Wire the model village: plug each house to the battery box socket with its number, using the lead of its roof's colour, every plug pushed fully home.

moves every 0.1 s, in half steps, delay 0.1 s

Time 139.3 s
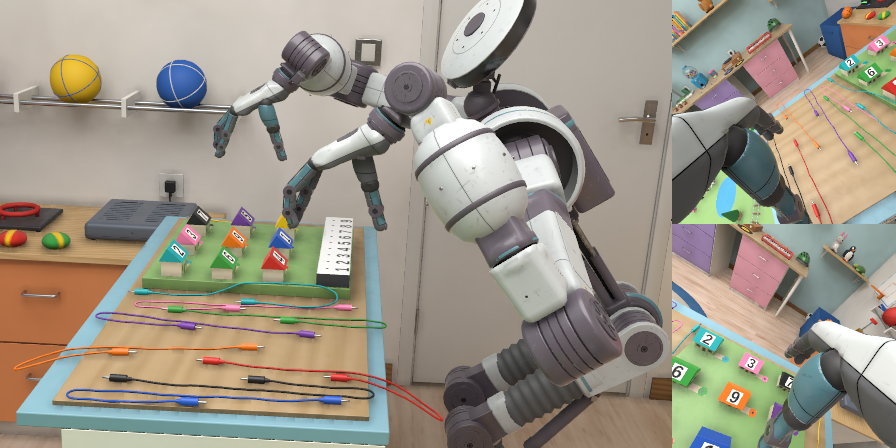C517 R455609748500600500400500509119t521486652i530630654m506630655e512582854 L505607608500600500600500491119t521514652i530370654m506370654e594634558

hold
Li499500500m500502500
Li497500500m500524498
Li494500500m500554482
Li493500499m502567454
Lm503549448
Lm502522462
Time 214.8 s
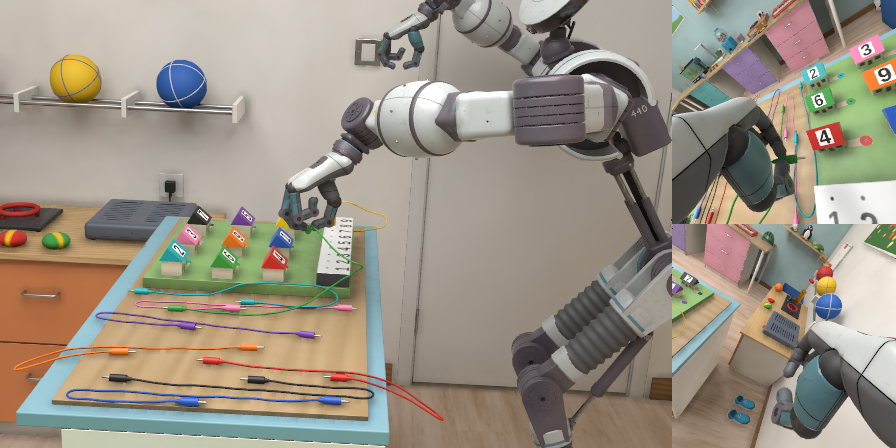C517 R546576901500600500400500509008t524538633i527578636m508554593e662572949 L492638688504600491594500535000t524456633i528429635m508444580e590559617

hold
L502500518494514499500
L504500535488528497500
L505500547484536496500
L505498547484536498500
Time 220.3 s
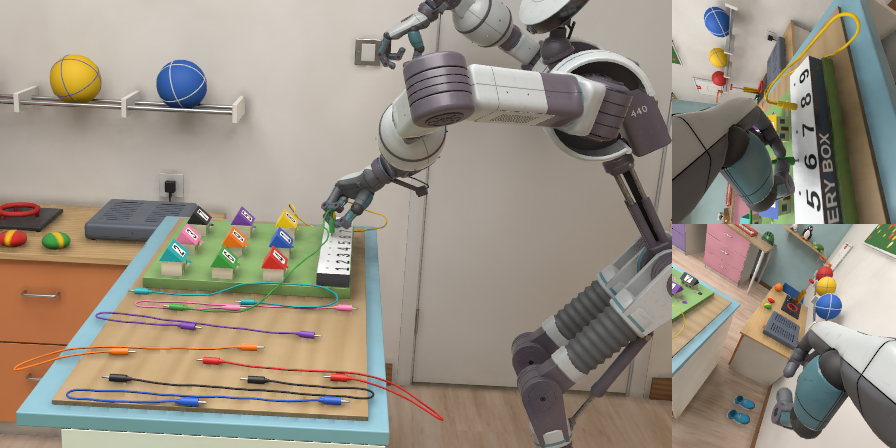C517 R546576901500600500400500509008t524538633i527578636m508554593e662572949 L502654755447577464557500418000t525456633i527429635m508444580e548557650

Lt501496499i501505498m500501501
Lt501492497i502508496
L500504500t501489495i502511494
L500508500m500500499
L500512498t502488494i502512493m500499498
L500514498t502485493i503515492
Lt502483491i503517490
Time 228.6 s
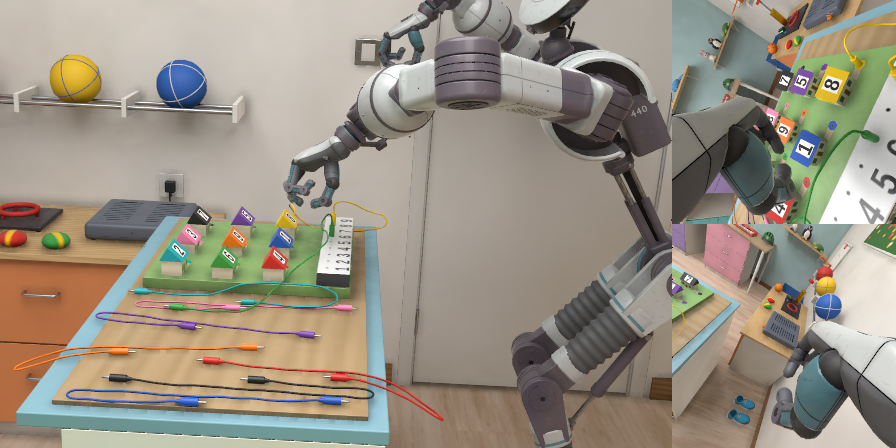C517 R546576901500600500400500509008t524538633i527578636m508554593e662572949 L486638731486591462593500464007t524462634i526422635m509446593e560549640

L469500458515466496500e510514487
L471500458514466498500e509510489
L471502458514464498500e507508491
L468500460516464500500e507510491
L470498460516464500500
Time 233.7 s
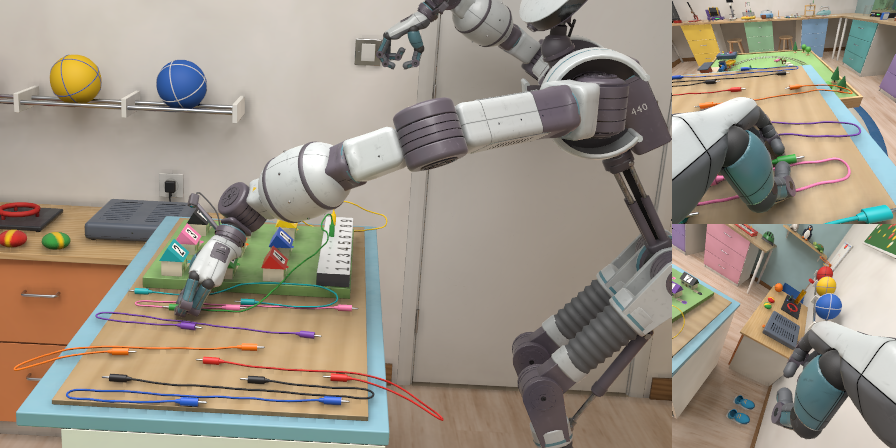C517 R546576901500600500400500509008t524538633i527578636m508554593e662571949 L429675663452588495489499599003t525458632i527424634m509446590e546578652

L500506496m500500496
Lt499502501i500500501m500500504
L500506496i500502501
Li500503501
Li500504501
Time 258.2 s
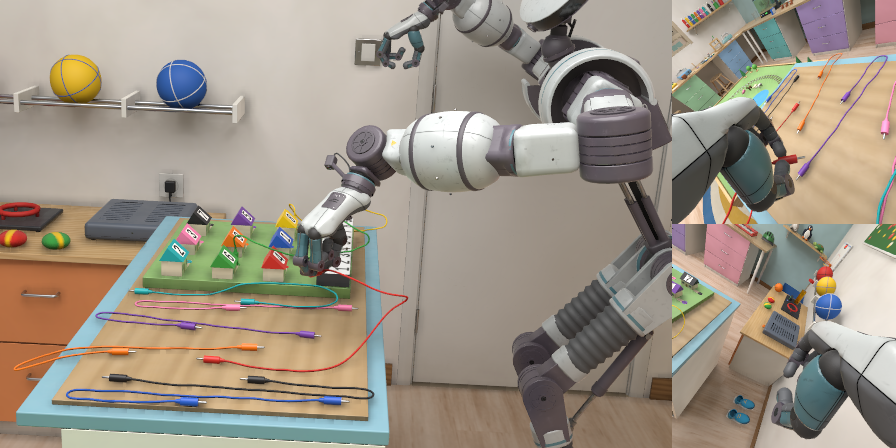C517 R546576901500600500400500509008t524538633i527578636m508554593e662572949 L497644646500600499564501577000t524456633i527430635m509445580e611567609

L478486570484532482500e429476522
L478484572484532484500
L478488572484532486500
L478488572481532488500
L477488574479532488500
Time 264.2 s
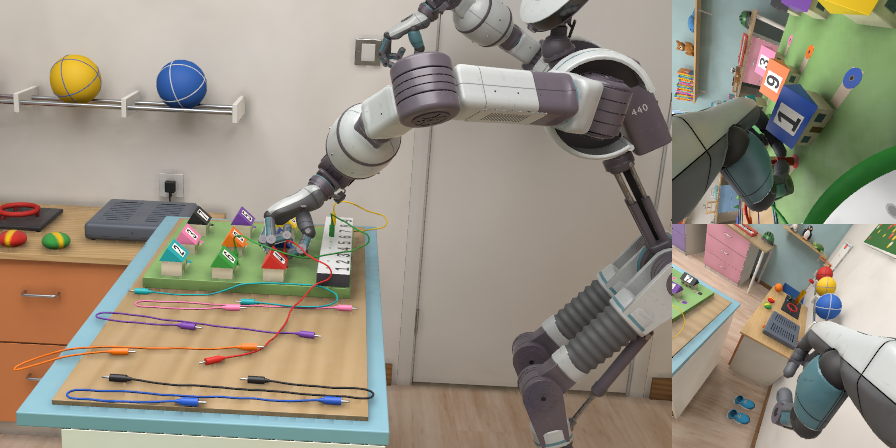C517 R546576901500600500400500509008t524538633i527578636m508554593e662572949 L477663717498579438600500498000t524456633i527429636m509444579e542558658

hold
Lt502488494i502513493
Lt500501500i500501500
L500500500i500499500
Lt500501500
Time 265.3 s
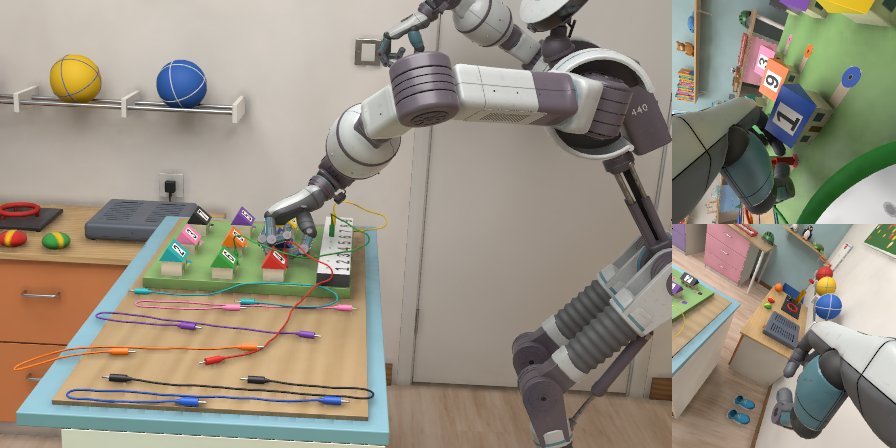C517 R546576901500600500400500509008t524538633i527578636m508554593e662572949 L478663717499579438600500498006t524461633i526424636m509444580e542558658

Lm500500507
Lm500500507
L500494498i500501500m500501506
L500482496m500501504
L500474496
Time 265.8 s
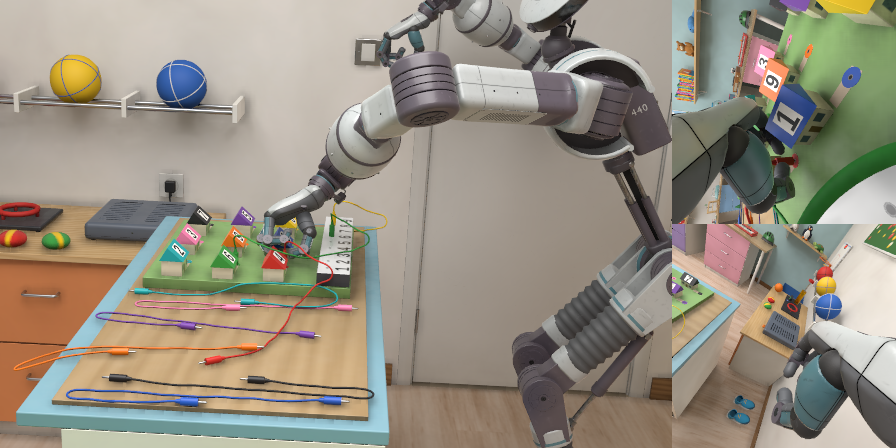C517 R546576901500600500400500509008t524538633i527578636m508554593e662572949 L478662716499579438600500498005t524460633i526423636m509445591e543557658

L498470496
L498476496
hold
hold
hold
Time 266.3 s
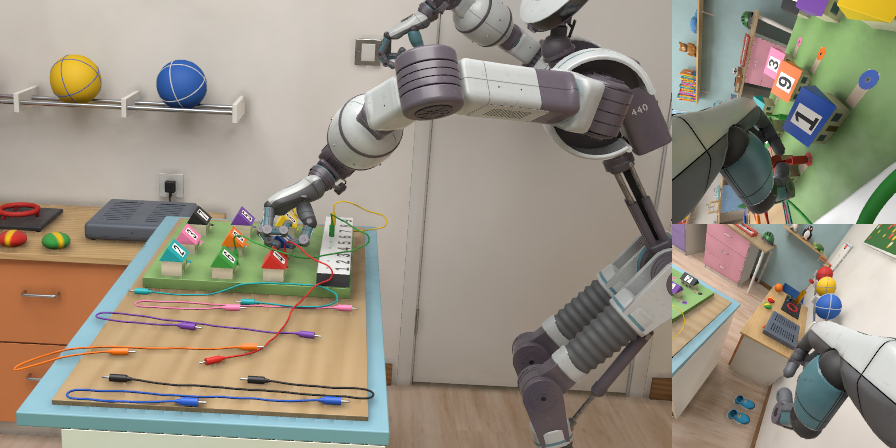C517 R546576901500600500400500509008t524538633i527578636m508554593e662572949 L477657716498579438600500498004t524460633i526424636m509446592e544555656

hold
L501500494t500499500i500502500
L501500488t501495500i501505500
Li501505500
L500502496t500496500i501505500
Lt500497500i501505500
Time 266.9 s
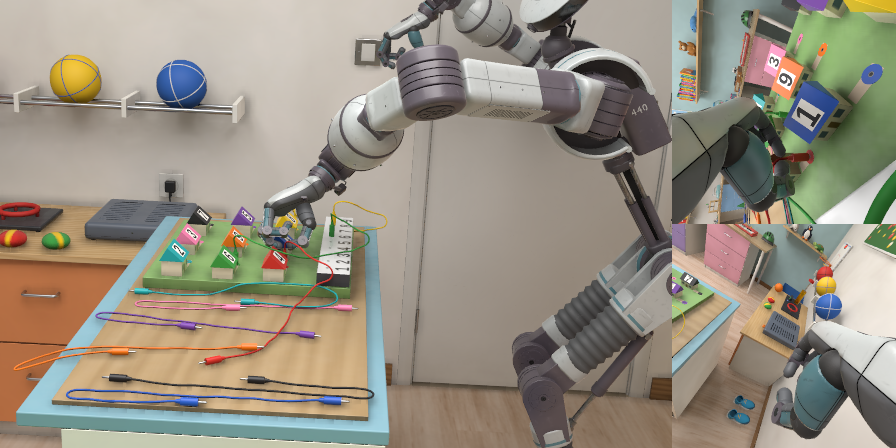C517 R546576901500600500400500509008t524538633i527578636m508554593e662572949 L478657714499579438600500498000t525455633i527428636m509446592e545555655

Li500505500
L500502502t500497500i500505499
L500504500t500496500i500505499
L500510500i501506499
L500514502t501498499i501504498
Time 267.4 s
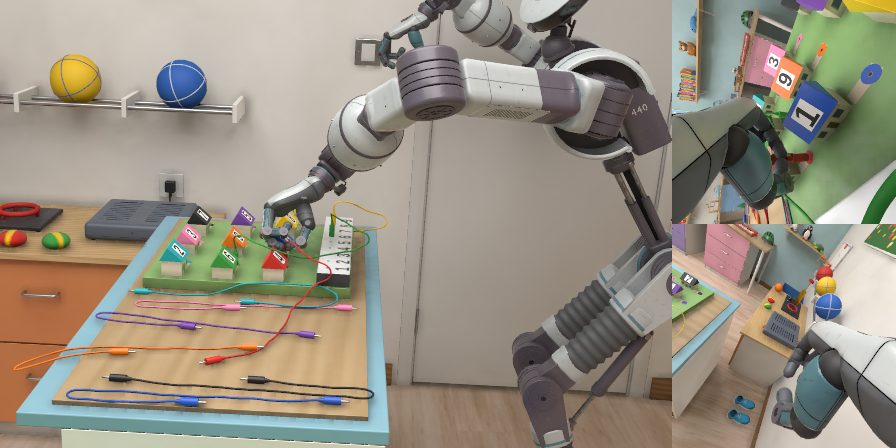C517 R546576901500600500400500509008t524538633i527578636m508554593e662572949 L477657714498579438600500498000t524453634i527433637m509446592e545555655

L500518502t501491495i502510494m500500497
L500520500t503486492i503514491m500501496
L502522498t503485493i503515491
L502526498t503487494i503514493m500500496
L504530498t504487494i503514493m500500496e498518498
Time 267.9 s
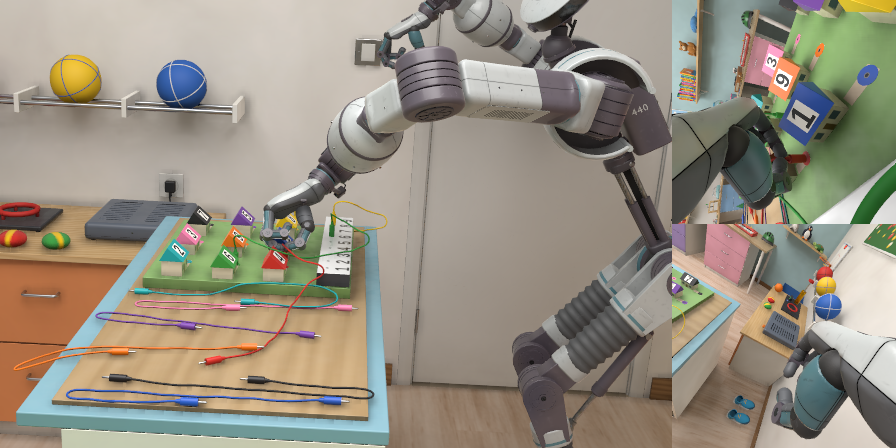C517 R546576901500600500400500509008t524538633i527578636m508554593e662572949 L477659715498579439600501498000t522451631i528435634m509447589e544556656

L506534499500502498500i503514492m500500496
Lt504488495m500500496
Lm500500496
L506528501
Lm500499497
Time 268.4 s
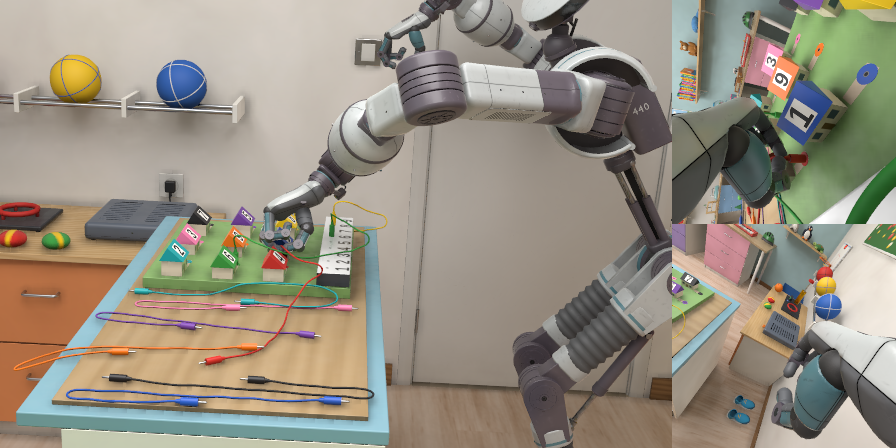C517 R546576901500600500400500509008t524538633i527578636m508554593e662571949 L477660714497580439600501498000t522449631i528434635m509446582e544557655

hold
L506522501t504491496i503513494m500499499
L506512501t503501499i501502497m500501505
L506506501t503511502i499490500m500499509
L506504501t502515503i498486501m499499510
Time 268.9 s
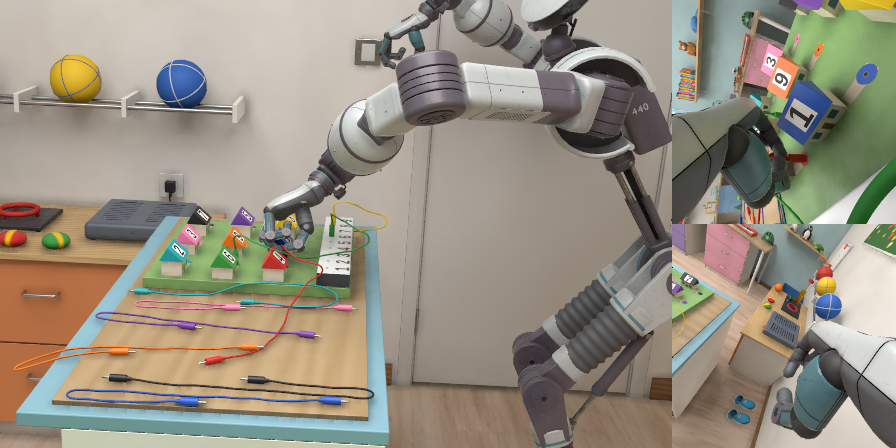C517 R546576901500600500400500509008t524538633i527578636m508554593e662571949 L477660714498579439600500497000t523451630i528432633m509446585e545557655

L504496504t502515503i498485502m499499508
L501488506t500508501m500500503
L501476510t500502500i500497500m500500502
L501468512i500501500m500501501
L499454512502496500500t500497500i500504500
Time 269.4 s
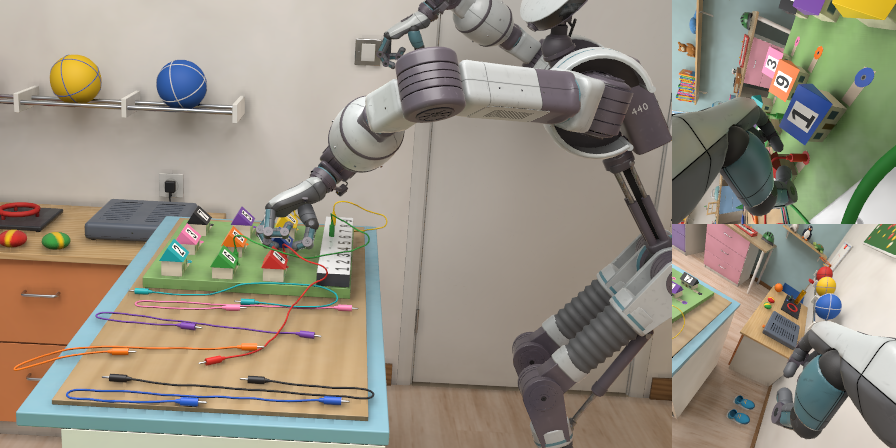C517 R546576901500600500400500509008t524538633i527578636m508554593e662571949 L478656716498579439600500497013t524465633i526418635m508445592e545555656

L499444506504490500500t500497499i500504499
L498434496508482499500t500499500i500501500
L498426482512476499500i500502499e523476476
L494434461516470502500t500495498i501507497m500500497e530488465
L491456441518466502500t500499500i500501500m500500501
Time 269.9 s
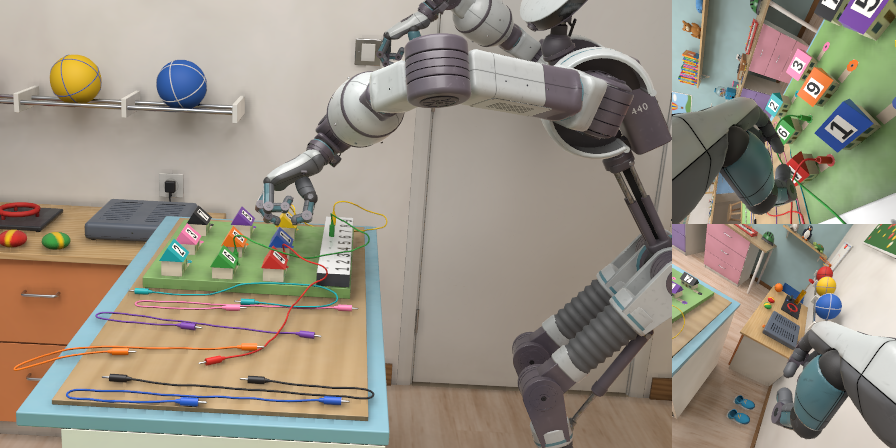C517 R546576901500600500400500509008t524538633i527578636m508554593e662571949 L478640714507584446599501513007t524462633i526423634m508446592e549549651

L488480428518464502500t500497499i500503499m500499500
L486492428518464504500t500502501i499497502m500500502
L488500430515466506500
L490500434515466508500t500502501m500500501
L491500437515466508500e530520465
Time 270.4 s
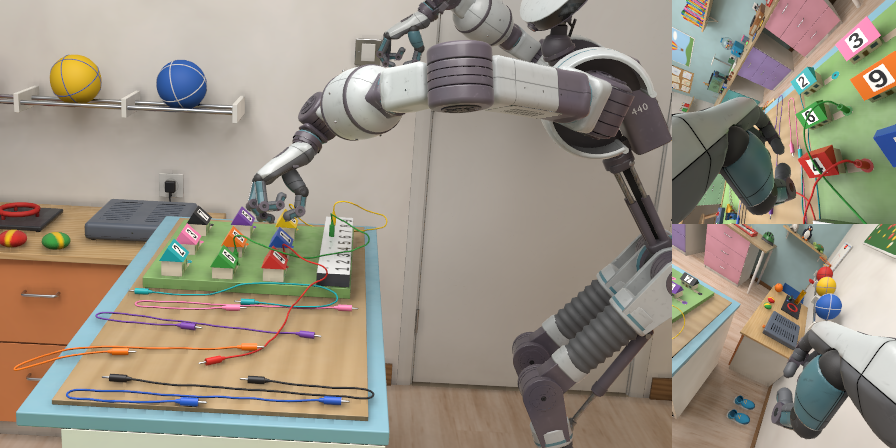C517 R546576901500600500400500509008t524538633i527578636m508554593e662571949 L475638697517592464590500543007t524462633i526422635m508446593e558551641

L491500439515466510500
L491504441513466510500
L491504443513466510500
L493504443513466512500
L492504445513466514500
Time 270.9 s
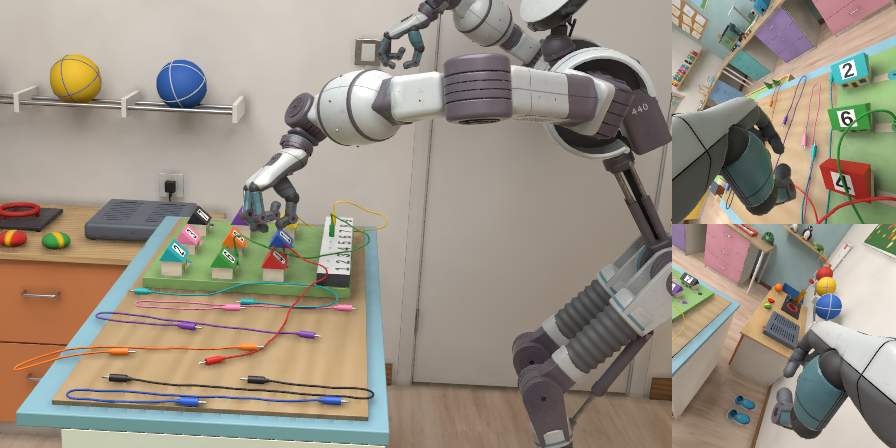C517 R546576901500600500400500509008t524538633i527578636m508554593e662571949 L473638683517597481573500568007t524462633i526422635m508446593e564554634

L492506445511466513500
L492506447511466513500e520520480
L493504457509472511500e518514484
L497502477e509510491
L499500494500496502500e502502498
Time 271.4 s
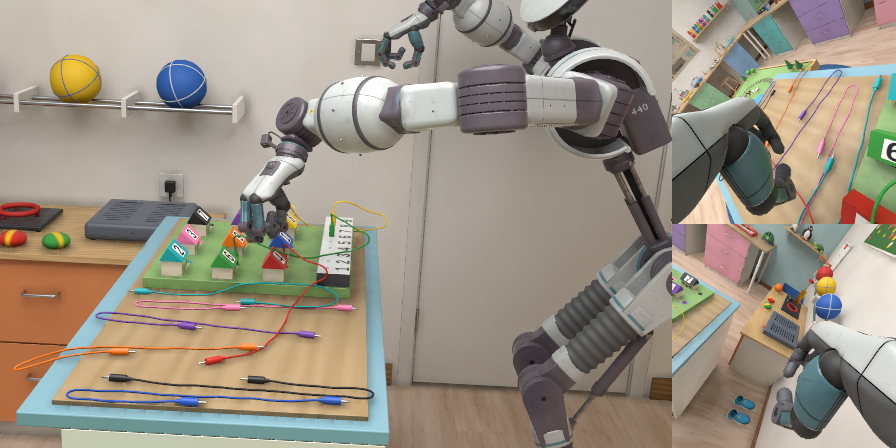C517 R546576901500600500400500509008t524538633i527578636m508554593e662571949 L471640672511599493555500584007t524462633i526422635m508446593e569558630

hold
hold
L496500479503488506500
L495506459507474511500
L494510445508466515500
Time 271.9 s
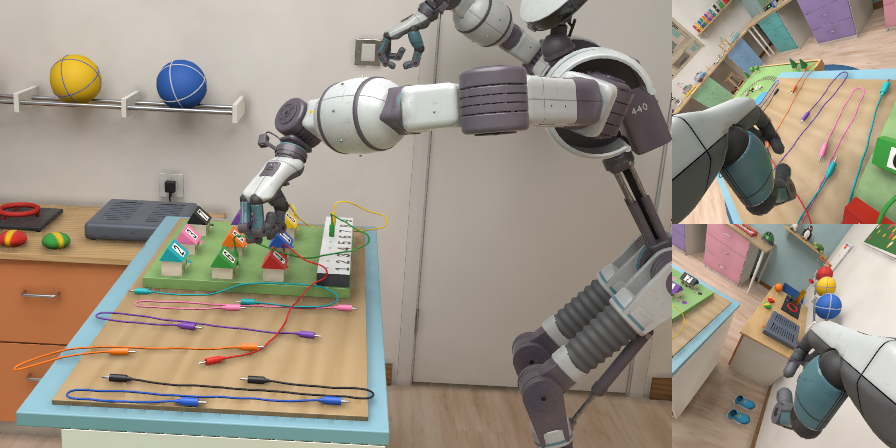C517 R546576901500600500400500509008t524538633i527578636m508554593e662571949 L471640668508600496547500588007t524462633i526422635m508446593e571558629

L492510447508464517500
L492508447506464517500
L492508449504466517500
L492510449502466518500
L492512447502466518500
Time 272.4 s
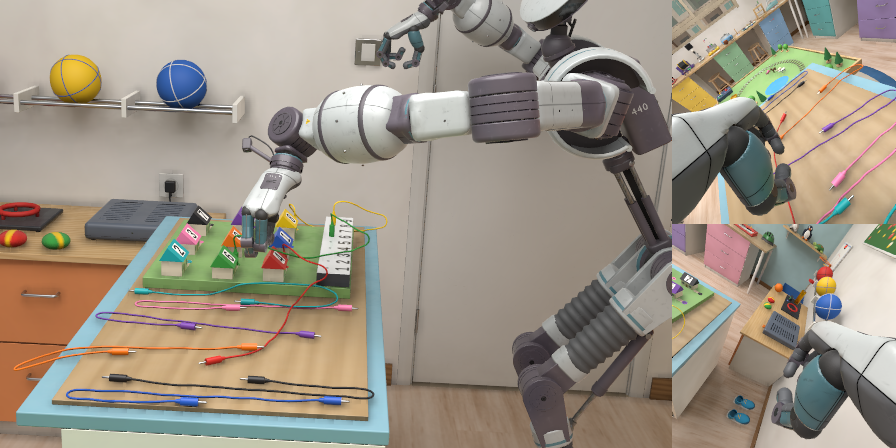C517 R546576901500600500400500509008t524538633i527578636m508554593e662571949 L468642655493600501518500598007t524462633i526422635m508446593e574561626

L492514447502466518500e507518495
L492514445500466516500e507518495
L492514445500466518500
L490512445498466518500
L491514443496464518500
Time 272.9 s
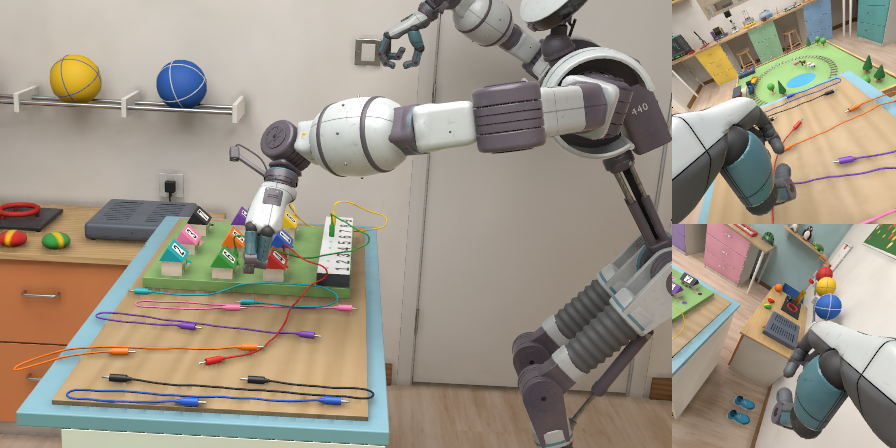C517 R546576901500600500400500509008t524538633i527578636m508554593e662571949 L465646641477597497488500599007t524462633i526422635m508446593e576564625

L489514440496464518500
L489516438494466517500e487494509
L489518436494466515500
L490520432492466515500
L490530430492466515500
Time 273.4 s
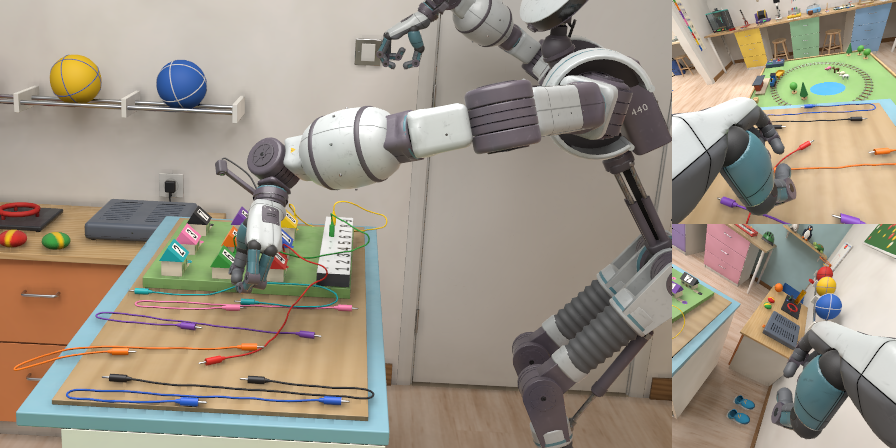C517 R546576901500600500400500509008t524538633i527578636m508554593e662572949 L462649625466593485459500591007t524462633i526422635m508446593e572565627

L489548436490466515500
L490564448490470513500
L492570467493478509500
L496564481495488505500
L499552492498494504500e476510519
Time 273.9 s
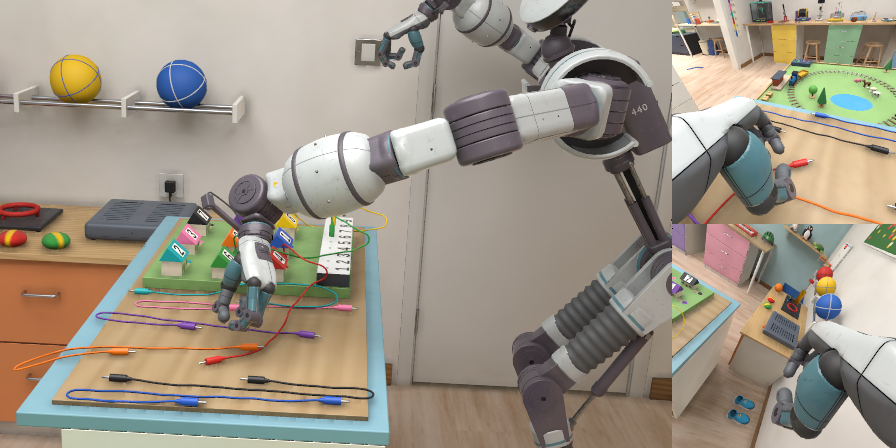C517 R546576901500600500400500509008t524538633i527578636m508554593e662572949 L460664613462588471440500580007t524462633i526422635m508446593e565571632

L502540498
L500520502
hold
hold
hold
L494504485t500498500i500502500
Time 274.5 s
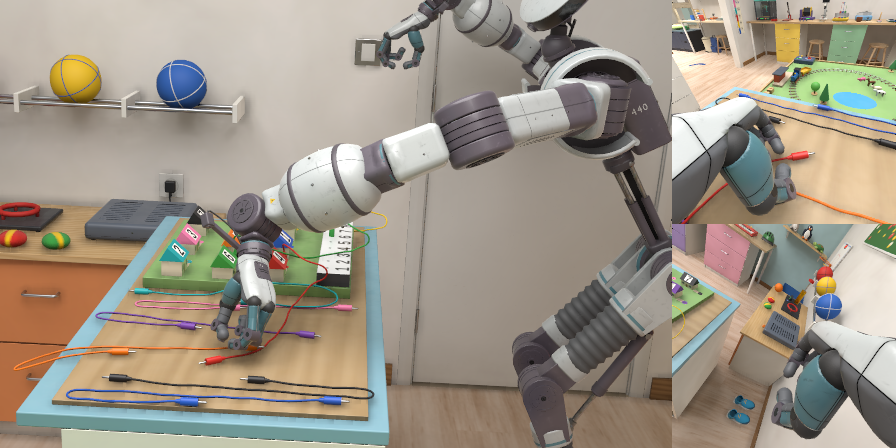C517 R546576901500600500400500509008t524538633i527578636m508554593e662571949 L460669612461587470439500579007t524462633i526422635m508446593e563572634

L489510473t500497499i500502499m500500499
L486518466t500498500i500501500m500500499
L485522470t500499500i500501500
L490524481t500497499i500503499m500500497
L495520491m500500496e487506511
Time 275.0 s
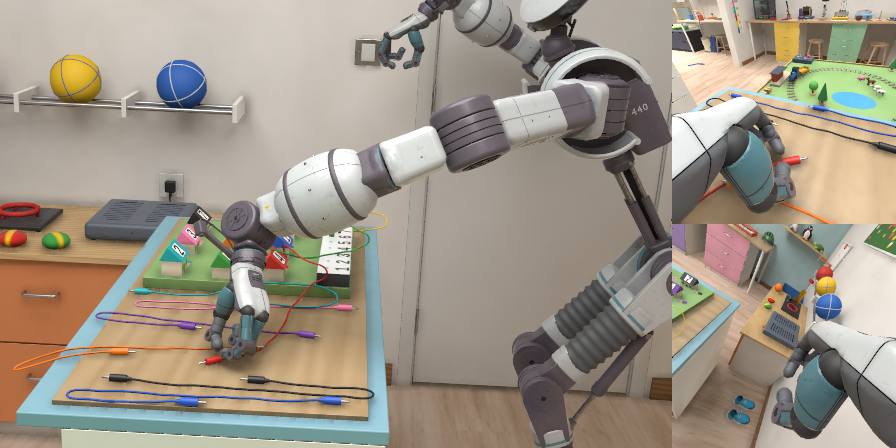C517 R546576901500600500400500509008t524538633i527578636m508554593e662572949 L457673606462588470439500579004t524460633i526424635m508446592e560574636

L500512498t500500501i500500501m500500501e491498507
Lt500502501i500498501
hold
Lt500500501i500502500
Lt500495500i500505500
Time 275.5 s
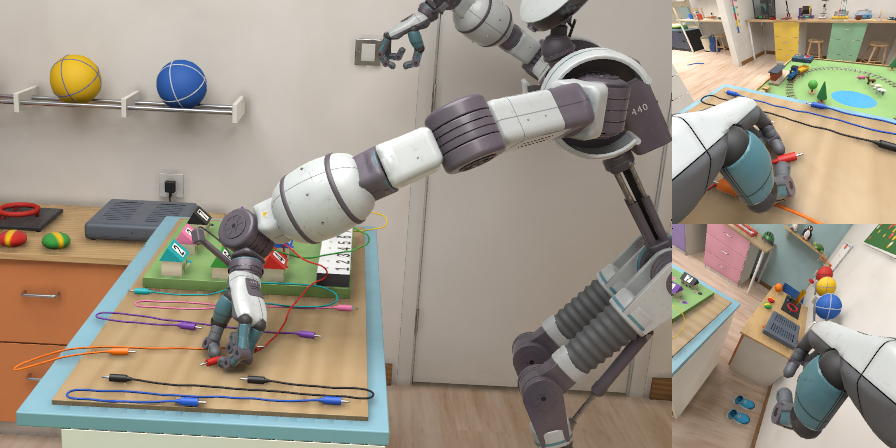C517 R546576901500600500400500509008t524538633i527578636m508554593e662572949 L457675605462587470439500579004t524459633i527424635m508446592e560574637

hold
Li501505500
Lt500500499i500501499
L500502500t500499499i501503498m500500497
Lm500501496
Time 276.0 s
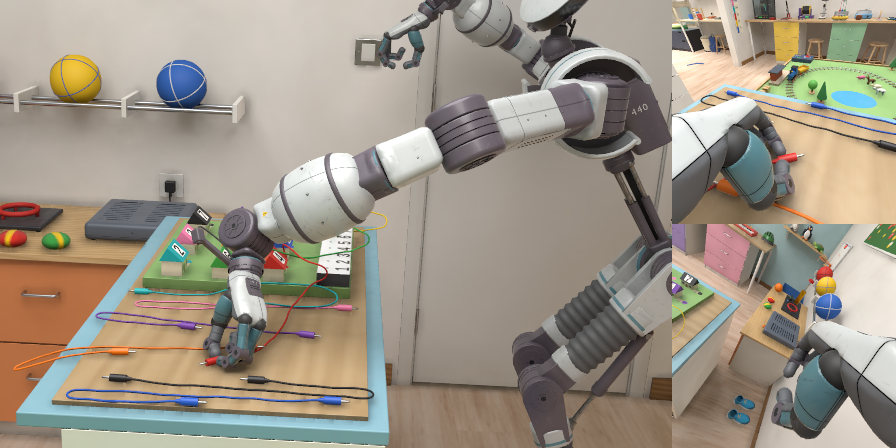C517 R546576901500600500400500509008t524538633i527578636m508554593e662572949 L457675605462587470439500579000t524456633i527428636m508446592e560574637

Lt500497499i500504498
Li500503499m500500496
Lm500500496
Lm500500496
Lm500500496
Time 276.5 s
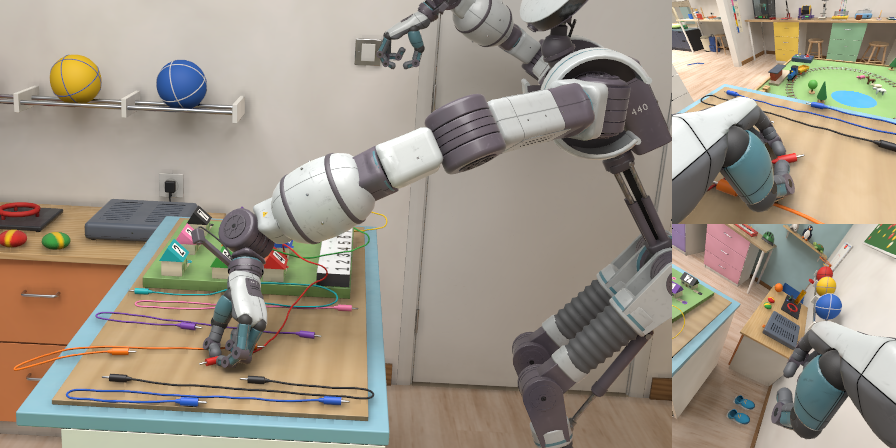C517 R546576901500600500400500509008t524538633i527578636m508554593e662572949 L457675605461587470439500579000t524456633i527428635m508446586e560574637

L500498500t501495498i501505498
L500490500t501493497i501507496m500499497
L500480500m500499497
L502472504t501493497i501507497
L503462508m500499498
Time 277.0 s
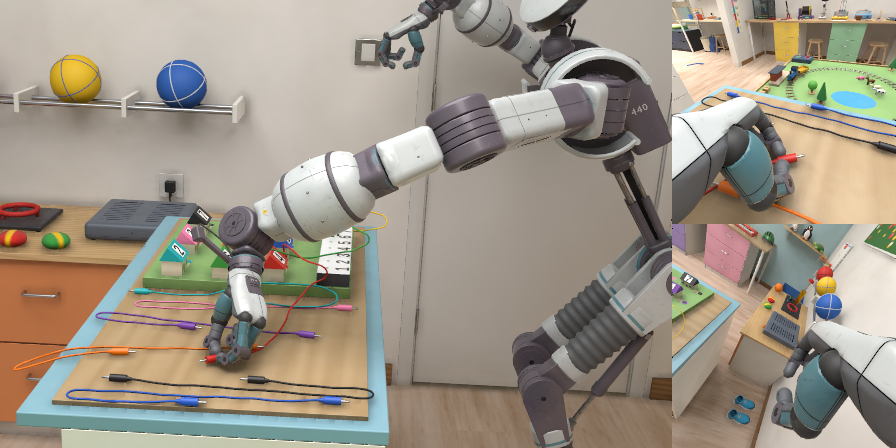C517 R546576901500600500400500509008t524538633i527578636m508554593e662572949 L457672606461587470439500580000t524456633i527429635m509445581e561572636

L506448517502504498500t501495498i501504498m500499498
L509436529505514495500t500497499i500502499
L517430542505526491500m501500500
L522436553505534489500t501496498i501503498m500500501
L523448559508536487500t501495498i501504498
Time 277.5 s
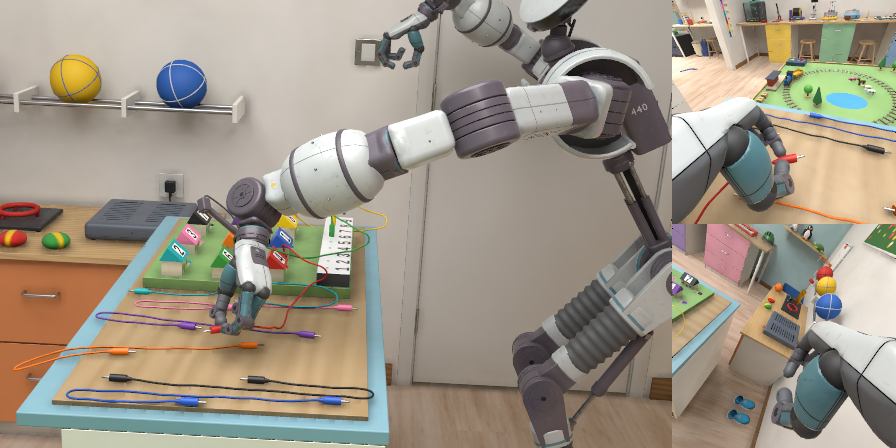C517 R546576901500600500400500509008t524538633i527578636m508554593e662572949 L459658613462590477449501586000t524456633i527429635m509444579e569563629

L523464561508536485500i501505498m500500499
L521474561506538485500t501494497i501506497m500500499e535490476
L519482559506538485500t501493497
L520484557504538484500i501507496
L520484555504536484500i501506497
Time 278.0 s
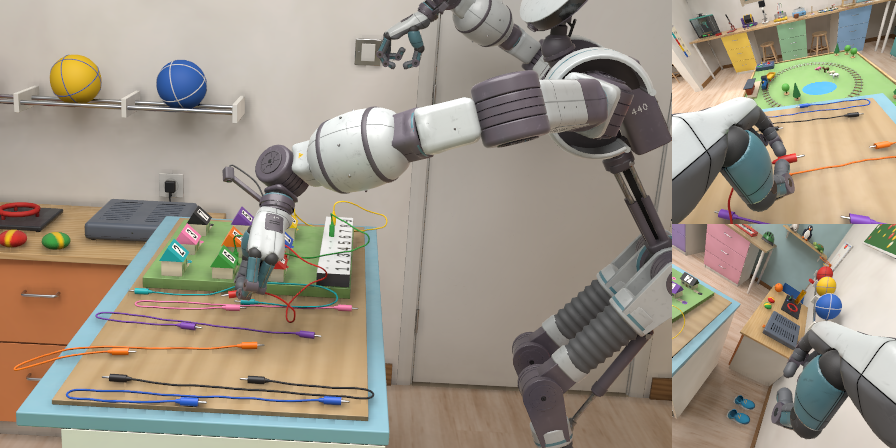C517 R546576901500600500400500509008t524538633i527578636m508554593e662571949 L465650629470595493480501598000t525455633i527429635m509444579e578560623

L520484553502536484500t501496498i501504498
L518484550502538484500t500497499
L516486550500538484500i500503499m500500501
L516486550500538484500
L517486548498538484500m500500502
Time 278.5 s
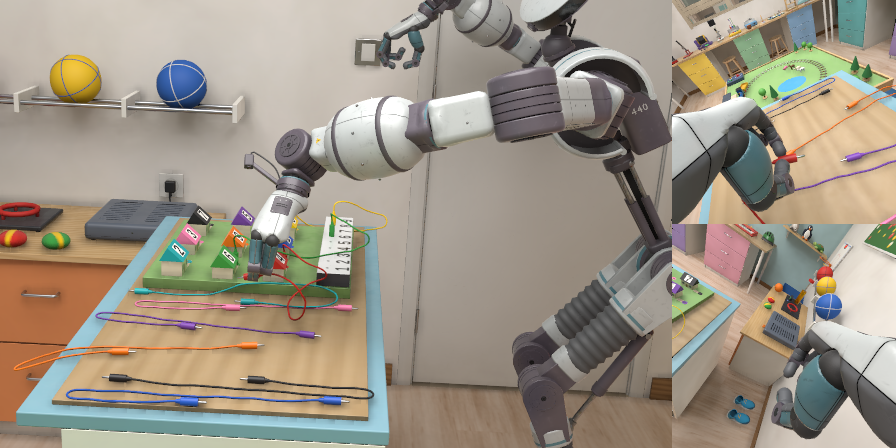C517 R546576901500600500400500509008t524538633i527578636m508554593e662571949 L471647643482598501512501599000t524456633i527429636m509444579e582557621

L517486546498536486500i501504498
L517486548498536486500e506498497
L517488548496536485500t501496499e506498497
L515488548494538485500
L515492546494538485500
